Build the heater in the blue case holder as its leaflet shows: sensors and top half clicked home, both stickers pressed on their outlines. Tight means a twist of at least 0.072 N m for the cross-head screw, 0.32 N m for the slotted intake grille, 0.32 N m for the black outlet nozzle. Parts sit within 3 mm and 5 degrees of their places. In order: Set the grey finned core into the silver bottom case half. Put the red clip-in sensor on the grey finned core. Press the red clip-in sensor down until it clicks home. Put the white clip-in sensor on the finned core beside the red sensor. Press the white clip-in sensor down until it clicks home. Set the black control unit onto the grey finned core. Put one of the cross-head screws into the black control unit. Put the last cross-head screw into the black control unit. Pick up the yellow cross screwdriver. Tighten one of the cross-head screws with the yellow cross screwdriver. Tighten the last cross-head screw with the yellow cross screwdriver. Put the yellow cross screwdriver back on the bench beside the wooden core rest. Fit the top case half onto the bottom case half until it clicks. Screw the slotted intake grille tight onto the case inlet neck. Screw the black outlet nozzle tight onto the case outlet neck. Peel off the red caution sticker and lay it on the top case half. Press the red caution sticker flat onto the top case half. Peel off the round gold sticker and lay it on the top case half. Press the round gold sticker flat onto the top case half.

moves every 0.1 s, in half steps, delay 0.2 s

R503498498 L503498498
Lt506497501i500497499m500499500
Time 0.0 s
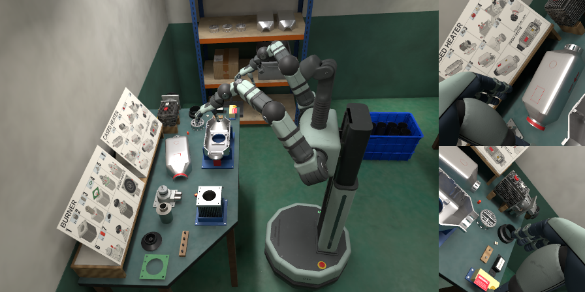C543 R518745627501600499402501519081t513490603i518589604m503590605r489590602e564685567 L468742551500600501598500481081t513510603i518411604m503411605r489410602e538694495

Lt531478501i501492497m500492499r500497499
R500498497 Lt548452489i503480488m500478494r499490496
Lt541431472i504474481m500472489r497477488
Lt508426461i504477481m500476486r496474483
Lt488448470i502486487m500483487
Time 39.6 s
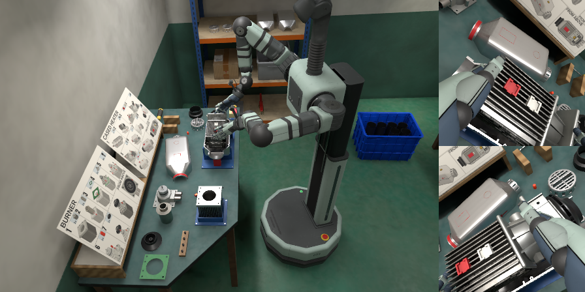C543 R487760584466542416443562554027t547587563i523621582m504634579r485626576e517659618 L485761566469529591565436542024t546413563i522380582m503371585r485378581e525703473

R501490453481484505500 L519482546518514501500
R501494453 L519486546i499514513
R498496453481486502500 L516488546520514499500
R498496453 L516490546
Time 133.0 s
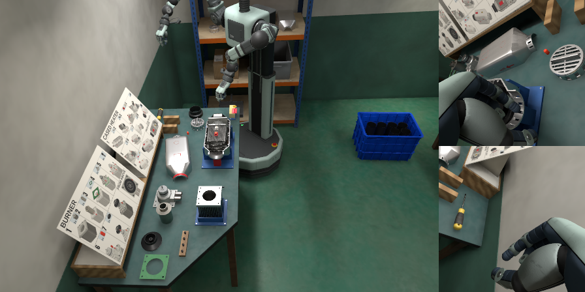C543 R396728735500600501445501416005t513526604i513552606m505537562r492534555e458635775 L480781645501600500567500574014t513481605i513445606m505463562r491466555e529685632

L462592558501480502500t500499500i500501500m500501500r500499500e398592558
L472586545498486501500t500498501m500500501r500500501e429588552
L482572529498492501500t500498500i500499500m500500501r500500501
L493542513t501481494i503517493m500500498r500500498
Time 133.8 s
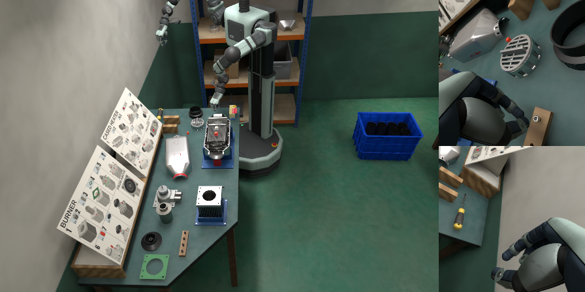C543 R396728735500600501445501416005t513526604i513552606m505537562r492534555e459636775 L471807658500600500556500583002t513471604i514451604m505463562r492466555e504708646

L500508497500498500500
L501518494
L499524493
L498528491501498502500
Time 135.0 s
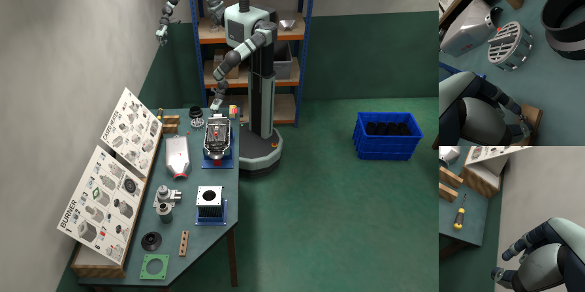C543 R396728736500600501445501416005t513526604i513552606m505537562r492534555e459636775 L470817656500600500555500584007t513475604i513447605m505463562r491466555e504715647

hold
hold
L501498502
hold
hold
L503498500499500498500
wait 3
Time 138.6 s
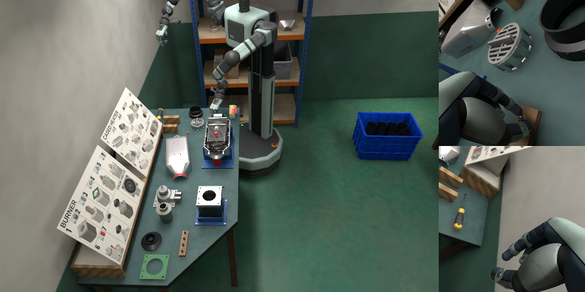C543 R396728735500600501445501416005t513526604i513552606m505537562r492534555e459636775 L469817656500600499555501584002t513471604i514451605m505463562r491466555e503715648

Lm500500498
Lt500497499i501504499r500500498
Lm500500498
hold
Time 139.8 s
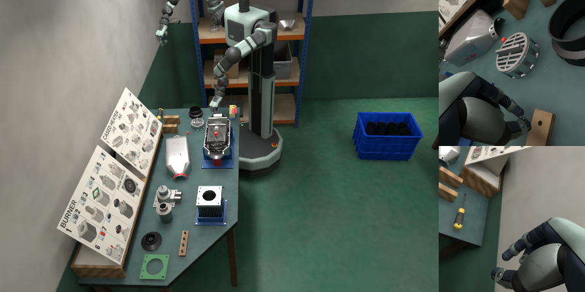C543 R396728736500600500445501416005t513526604i513552606m505537562r492534555e459636775 L470807654501600498566501575000t513470604i514452606m505463560r492466553e507704643

L517440466496562495500
L515440465496564495500
L515442465496566495500
L517446461496566495500
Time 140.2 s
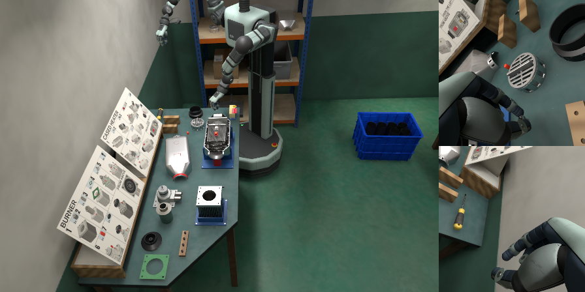C543 R396728735500600501445501416005t513526604i513552606m505537562r492534555e458635775 L473794647503600493592500539000t512470604i514452606m505463560r492466553e523686634

L518452455496564495500
L519458449496564495500e564472490
L522462447495564494500e550478496
L522464444495564494500
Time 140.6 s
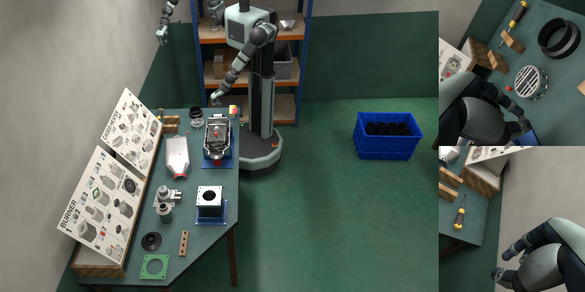C543 R396728735500600501445501416005t513526604i513552606m505537562r492534555e458635775 L476784637502599489600497492000t512470604i514452606m505463560r492466553e539677631

L522466444495564494500
L525466445496564495500
L523464446496564495500t502497499i500503499m500500499
L523464446495564494500
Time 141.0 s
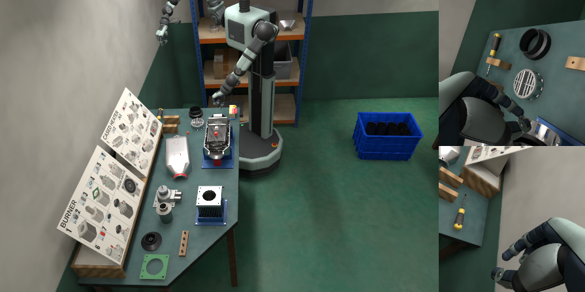C543 R396728735500600501445501416005t513526604i513552606m505537562r492534555e459636775 L481776624499599484584492447000t512470604i514452606m505463560r492466553e544673631

L523466446495564494500
L522468447495562494500
L520474451496558495500
L517496464498544497500
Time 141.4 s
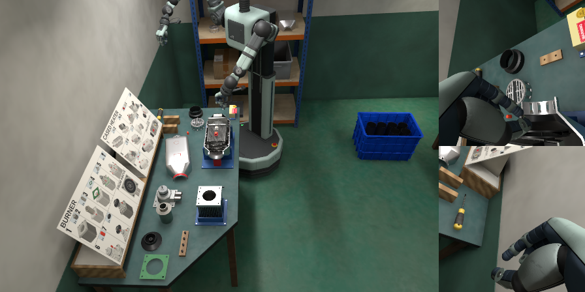C543 R396728735500600501445501416005t513526604i513552606m505537562r492534555e459636775 L486769612494598481550487414000t514471604i513452605m505463559r492466553e540672633

L513514477498528497500
L507514489499514498500t499497499
hold
hold
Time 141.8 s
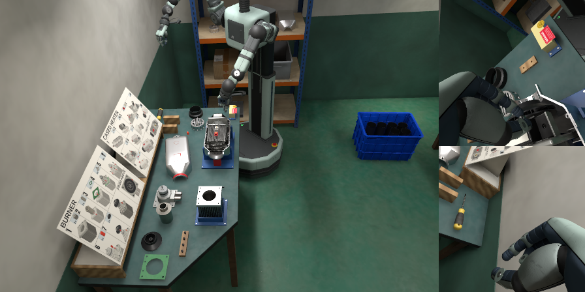C543 R396728735500600501445501416005t513526604i513552606m505537562r492534555e459636775 L488770606492598481528484405000t514471604i513452605m505463559r492466553e535676632

hold
hold
hold
hold
hold
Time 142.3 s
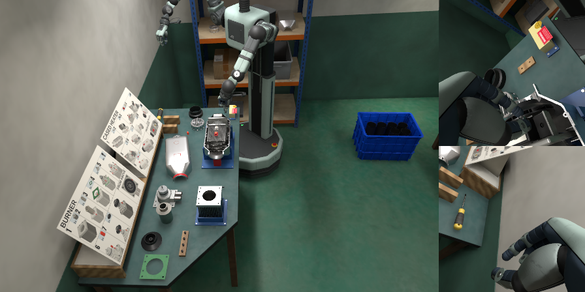C543 R396728735500600501445501416005t513526604i513552606m505537562r492534555e459636775 L488770606491598481528484405000t513471604i513453605m505463559r492466553e535676632

L498508504499502498500
L494516505499504498500
L494522502
L496526498500502500500
L498526497
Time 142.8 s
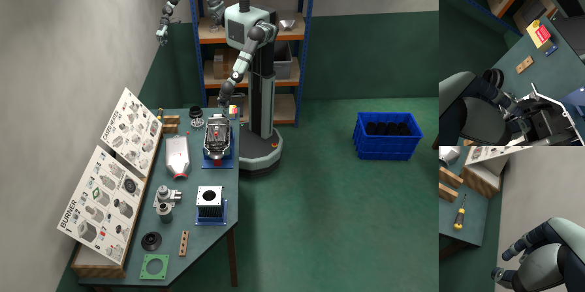C543 R396728735500600501445501416005t513526604i513552606m505537562r492534555e459636775 L487773606492598481526484405000t513471604i513453605m505463559r492466553e533678632

L499522498
hold
L502502503
hold
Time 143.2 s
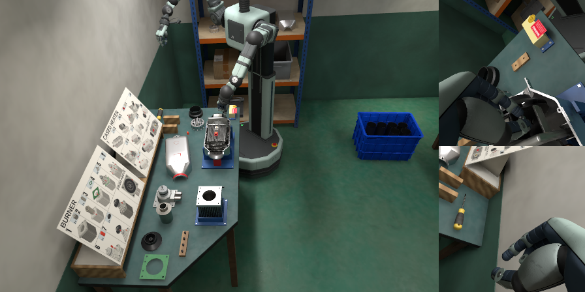C543 R396728735500600501445501416005t513526604i513552606m505537562r492534555e459636775 L486778605492598481526484405000t513471604i513453605m505463559r492466553e531683631

hold
L503500500
L504502499
L504502499
L503502500
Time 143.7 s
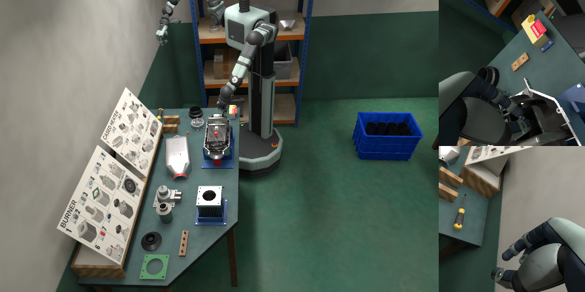C543 R396728735500600501445501416005t513526604i513552606m505537562r492534555e459636775 L486778605492598481526484405000t513471604i513453605m505463559r492466553e531683631

L501504502
L501504502
hold
hold
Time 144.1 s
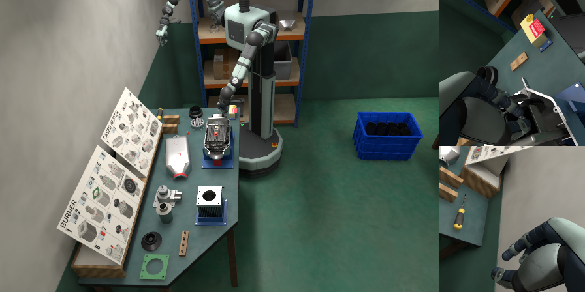C543 R396728735500600501445501416005t513526604i513552606m505537562r492534555e459636775 L487779605492598481526484405000t513471604i513453605m505463559r492466553e531684631

L500500500
hold
L503502500
hold
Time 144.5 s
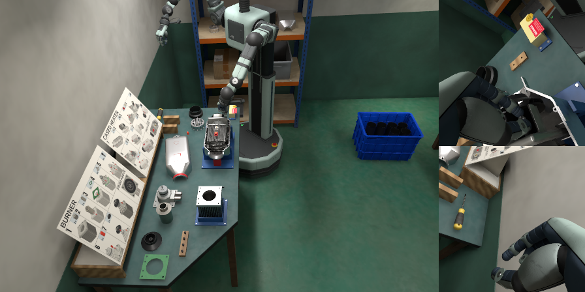C543 R396728735500600501445501416005t513526604i513552606m505537562r492534555e459636775 L486779605492598481526484405000t513471604i513453605m505463559r492466553e531684631

hold
Lt500499500i500501500
Lt500499500i500499500
Lt500501500
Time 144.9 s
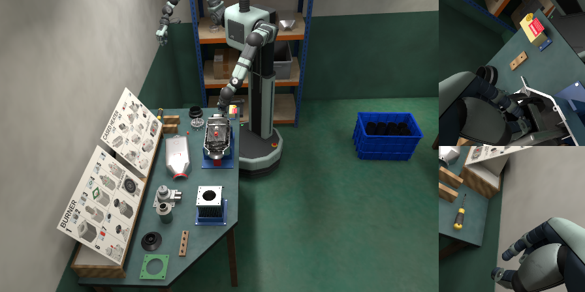C543 R396728735500600501445501416005t513526604i513552606m505537562r492534555e459636775 L486779605492598481526484405000t513471604i513453605m505463559r492466553e531684631

hold
Lt500501500i500498500
Lt500502500
Li499497500
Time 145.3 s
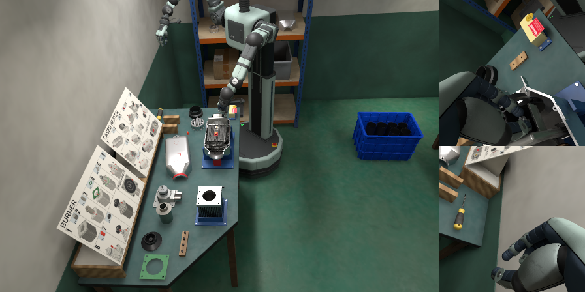C543 R396728735500600501445501416005t513526604i513552606m505537562r492534555e459636775 L486779604492598481526484405002t513472604i513452605m505463559r492466553e531684631

Lt500503500i499497501
L503500500i499496501
hold
Lt500503500
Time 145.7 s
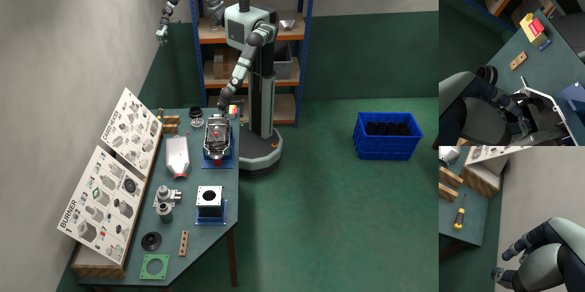C543 R396728735500600501445501416005t513526604i513552606m505537562r492534555e459636775 L486779605492598481526483405002t513472604i513452605m505463559r492466553e531684631

Lt500504500i499496500
hold
L501498502i499496501
L502494503t500505501
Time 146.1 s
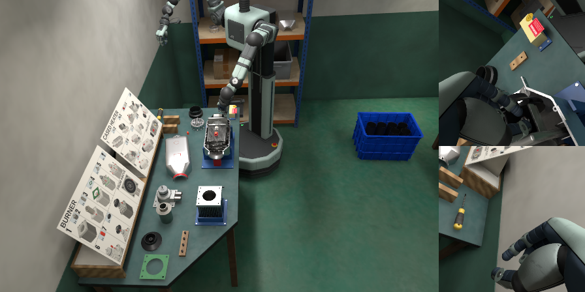C543 R396728735500600501445501416005t513526604i513552606m505537562r492534555e459636775 L486779605492598481526483405003t513472603i513450605m505463559r492466553e531684631

L504484505i500500501
L505470506i500500499m500500504r500500503
L506452511t500500501i501502499
L507436515t500497501i500500499m500500502
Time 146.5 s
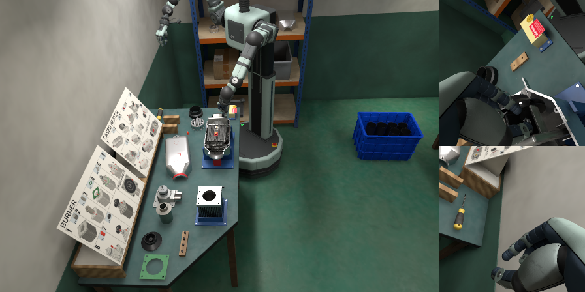C543 R396728735500600501445501416005t513526604i513552606m505537562r492534555e459636775 L487777605492598481526483405008t513476604i513447606m505463559r492466553e532681632

L508430517t500497500m500500501
L507436515
L504454512i500500501
L504478505
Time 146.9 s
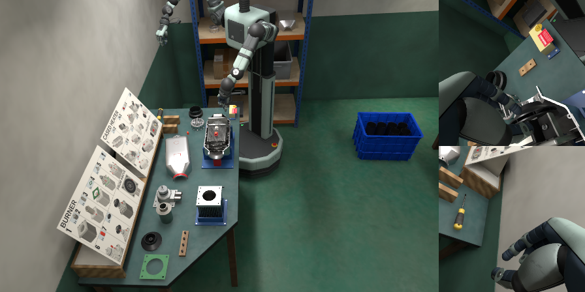C543 R396728735500600501445501416005t513526604i513552606m505537562r492534555e459635775 L488764608492598481526483405006t513474605i513448605m505464562r491466555e535670635

hold
hold
hold
Rt500499500i500502500m500500501
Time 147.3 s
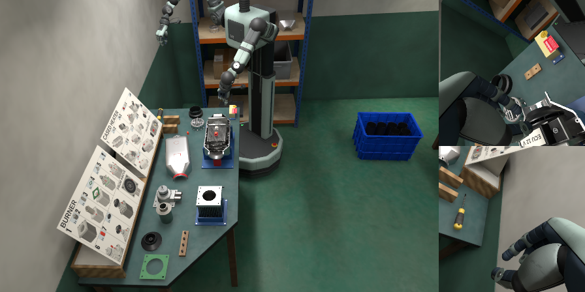C543 R396728735500600501445501416005t513526604i513552606m505537562r492534555e459636775 L488760608492598481525484405005t513474604i513448606m505464563r491466556e536668636

Rt500491502i500511502m499501510
Rt500478502i503524501m498510527
Rt500469500i505528500m499533539
Rt500472497i505524497m500550530
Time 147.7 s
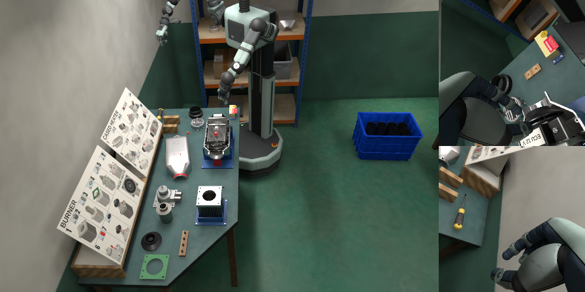C543 R396728735500600501445501416014t513521605i513559607m505537569r492534555e459636775 L488760609492598481525484405005t513474604i513448606m505464563r491466556e536668636

Rt500483497i505514497m502536514
Ri503506498m502523502
hold
hold
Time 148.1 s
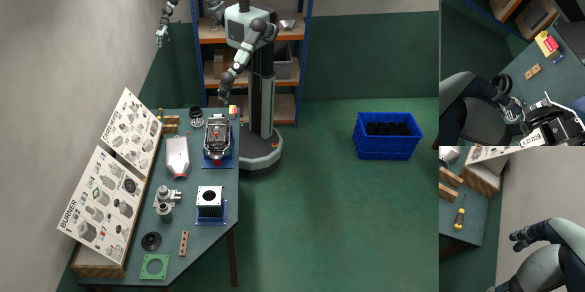C543 R396728735500600501445501416080t513491604i519585606m505582606r492534555e459636775 L488760608492598481525484405005t513474604i513448606m505464563r491466556e536668636

B500499503
B500497511
B499494523
B499490536
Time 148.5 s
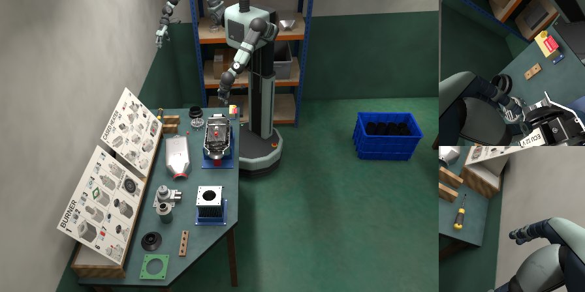C543 R396728735500600501446501416081t513490603i520586605m505589606r492534555e458636774 L489760608492598481526484405005t513474604i513448606m505464563r491466556e537668636

B499487548
L501498504 B499485557
B498483564
B498481570
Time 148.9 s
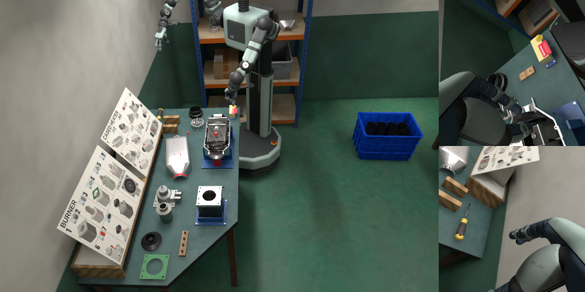C543 R396728722500600501456501410081t512490603i520586605m505589606r492534555e452636768 L503760607494598480537484409005t513474604i513448606m505464563r491466556e549668642

B499480575
B499479578
B498480577
B498480574
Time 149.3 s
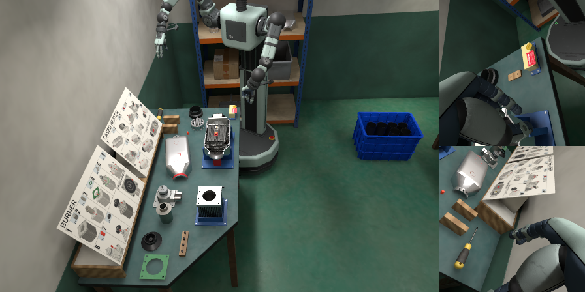C543 R400728699500600501476501403081t512490603i520586605m505589606r492534555e444636755 L529760611499598479556484419005t513474604i513448606m505464563r491466556e567668654

B499481570
B499483564
B499486555
B499488545
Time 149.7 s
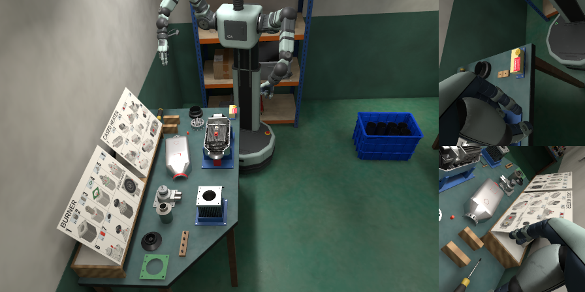C543 R408728677500600501498501400081t512490603i520586605m505589606r492534555e440636742 L554760619503598480572484433005t513474604i513448606m505464563r491466556e581668669

B499491534
B499494522
B500497510
hold
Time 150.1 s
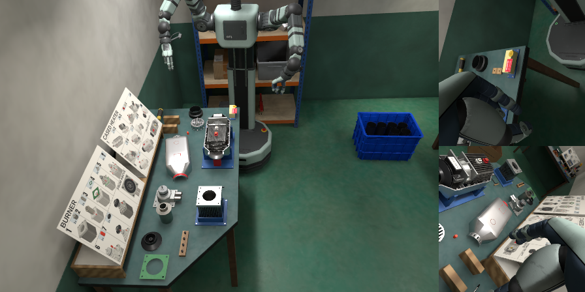C543 R415728665500600501511501401081t512490603i520586605m505589606r492534555e439636736 L567760626506598480580484442005t513474604i513448606m505464563r491466556e587668678

hold
hold
hold
hold
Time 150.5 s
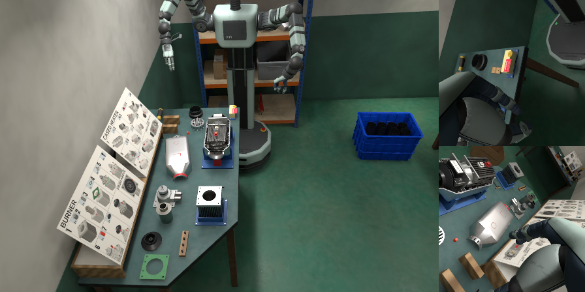C543 R416728665500600501512501401081t512490603i520586605m505589606r492534555e439636735 L568760627506598480581484443005t513474604i513448606m505464563r491466556e587668678

R488526507495486507500t500503501i500499500m500497500e488512472 L503486508501482502500
R474558513490470513500t500506501i500495500m500494500e465526456 L507474512501462504500
R462582517486458518500t500509501i500493500m500491500e432544457 L510466515502446506500
R456594519482452522500t500510501i500494499m500490500e409558462 L511462517502440506500
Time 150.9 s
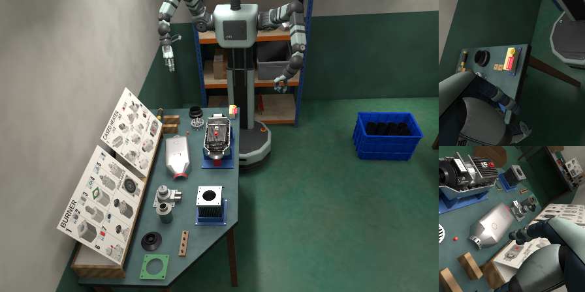C543 R413734665495600497522498403079t513492604i520582607m505586606r492534555e435638731 L569757628507598482588485455005t513474604i513448606m505464563r491466556e591666681

R452600520480450523500t500510500m500489500 L512458518503438508500
R452600520482450522500t500511500i500495499m500489500 L513458520503436508500
R454600519482448522500i500498500m500495500 L514460517502436509500
R455600520480448523500t500503500i500497500m500496500 L514462517501436507500
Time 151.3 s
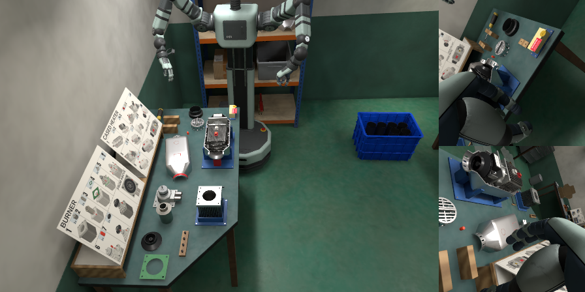C543 R403755668484597480556492418056t513505605i519574606m505573606r492534555e415652724 L571749631508599488600491499005t513474604i513448606m505464563r491466556e601659693

R455600520480448523500t500502500i500496500 L515462519502436506500
R454598519481448525500 L515460519503436508500
R454598519481448525500t500499500i500501500 L515458516503436508500
R455598518482450522500t500502500i500501500m500498500r500500499 L515460516503438508500
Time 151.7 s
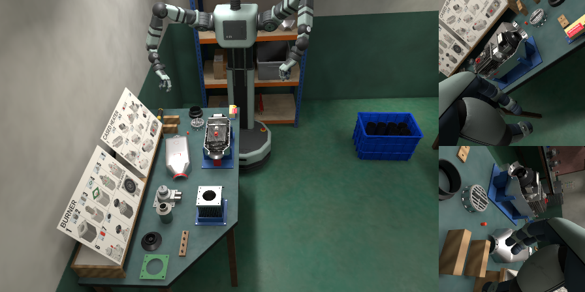C543 R393777672480589459585494447048t513509605i519570606m505569606r492534555e399675721 L574741635507600494589497545005t513474604i513448606m505464563r491466556e608654706

R460590517483456521500t500501500i501499500m500499500r500500501 L514466517502444506500e484466541
R464582516486462518500t500502500i500499500m500498500r500501500 L512470516502448506500e426436523
R470576514488468514500t500500499i500498500m500501500r500500501e485602522 L513468513502450506500e388426510
R475572510490476510500e491598525 L510468513502454506500e387440505
